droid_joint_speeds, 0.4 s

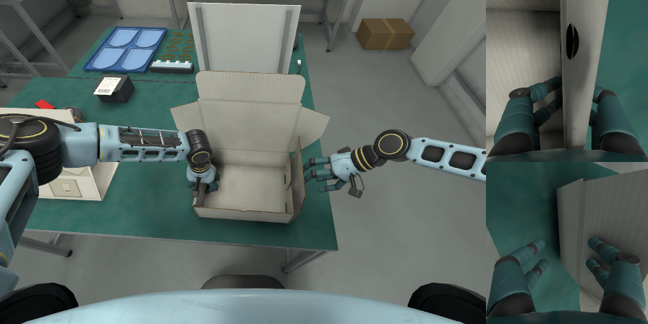R joints 83 71 -114 107 118 -42 -71, 415 -208 111, 5 60 -80, 6 80 60, 61, tips 18 -39 131, 19 38 131, -19 39 131, -19 -38 131. L joints 77 29 -114 90 75 -64 -27, 442 132 16, 0 8 -100, 8 99 8, 7, tips 19 9 130, 19 -14 129, -19 -13 128, -19 9 130. Torso joints 722. Base. Head 0 57. Camera 121 -2 659, 55 0 -84, 0 -100 0

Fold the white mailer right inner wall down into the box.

[0.39, -0.70, -0.29, 0.10, -0.81, -0.15, 1.37, 0.45, 0.000, 0.000, 0.000, 0.000, 0.003, 0.000, 0.000, 0.000, 0.000, 0.000, 0.000, 0.000, 0.01, 0.01, 0.00, 0.01, 0.00, 0.00, 0.00, 0.95, 0.000, 0.000, 0.000, 0.000, 0.000, 0.000, 0.000, 0.000, 0.000, 0.000, 0.000, 0.000, -0.003, 0.000, 0.000, 0.000, 0.00, 0.00]
